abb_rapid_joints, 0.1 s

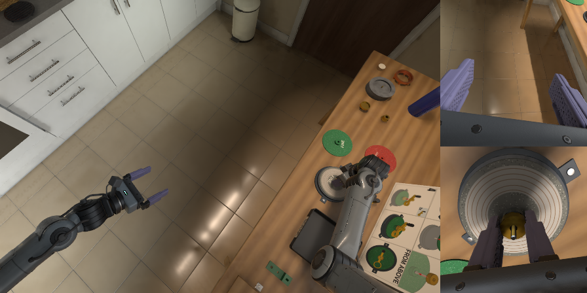R joints 4 2 42 80 6 -84 -68, 342 -527 56, 0 0 -100, -33 94 0, 30. L joints -1 66 -43 113 -13 5 -138, 395 191 219, 47 -73 -50, -83 -56 4, 94. Torso joints 583. Camera 216 -7 931, 37 -5 -93, -12 -99 0
T_ROB_R: MoveAbsJ [3.7,2.3,42.4,80.1,6.5,-84.5,-68.2], vmax, fine, tool0;
T_ROB_R: g_MoveTo 29.8;
T_ROB_L: MoveAbsJ [-0.7,65.6,-42.9,112.8,-13.2,5.1,-138.3], vmax, fine, tool0;
T_ROB_L: g_MoveTo 94.0;
Set_torso [583.4];

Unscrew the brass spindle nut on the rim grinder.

T_ROB_R: MoveAbsJ [2.7,3.4,43.6,80.0,-7.5,-84.5,-82.5], vmax, fine, tool0;
T_ROB_R: g_MoveTo 0.3;
T_ROB_L: MoveAbsJ [-0.7,65.6,-42.9,112.8,-13.1,5.1,-138.3], vmax, fine, tool0;
